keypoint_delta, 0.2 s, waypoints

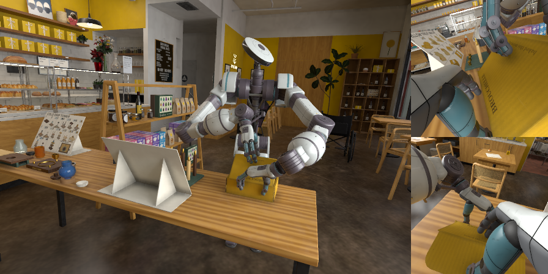R 275 347 1210, 38 92 -5, -40 12 -91, 73, tips 22 11 153, 30 104 155, 6 104 155. L 246 470 1082, -7 93 36, 94 18 -29, 82, tips 22 -5 154, 29 -108 155, 6 -108 154. Base. Camera 530, 1 21 98, 100 -4 0

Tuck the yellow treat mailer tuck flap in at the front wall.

R505504514483512472497493493t500511500i500494500m500496500 L500500500496500502504502500t501498500i500500500m500500500 B500500500
